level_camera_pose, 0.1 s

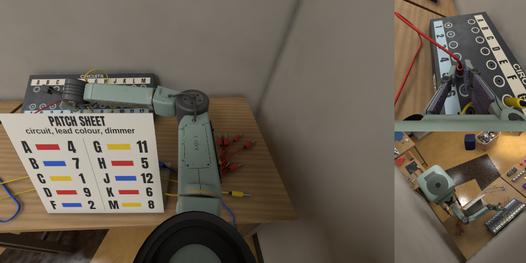R -544 390 527, -70 52 48, 21 -49 84, 15. Base. Head -2 47. Camera 1312, 0 73 68, 100 0 0
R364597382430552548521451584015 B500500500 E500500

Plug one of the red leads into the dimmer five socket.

R364597382430553549522451584030
